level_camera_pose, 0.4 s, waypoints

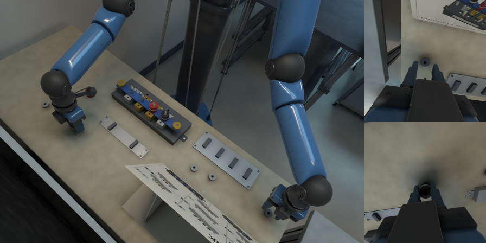R -279 761 436, 0 100 0, -78 0 63, 29. L 388 748 166, 0 100 0, -78 0 62, 39. Base. Camera 1588, 11 84 53, 99 -13 0
R430690359500600500422500563029 L597687291500600500422500562039 B500500500

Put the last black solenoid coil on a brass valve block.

R440675363500600500422500563019 L597687292499600500422500562039
